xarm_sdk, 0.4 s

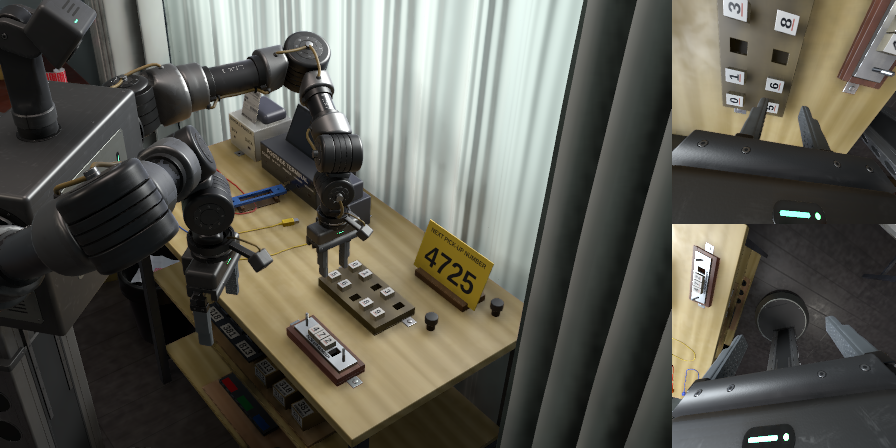R 371 -108 333, 0 0 -100, 0 -100 0, 110. L 451 342 83, 0 0 -100, -65 -76 0, 43. Base. Camera 751 -957 1164, -18 79 -59, 97 22 0
right.set_servo_cartesian([371.2, -108.1, 332.5, -179.9, 0.0, 0.0])
right.set_gripper_position(850)
left.set_servo_cartesian([451.0, 341.6, 83.3, 179.8, -0.2, -40.7])
left.set_gripper_position(333)
base.move(0.0, 0.0, 0.0)

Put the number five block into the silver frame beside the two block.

right.set_servo_cartesian([371.5, -108.2, 332.2, -180.0, 0.0, 0.0])
left.set_servo_cartesian([445.5, 369.9, 61.6, 179.9, 0.0, -40.6])
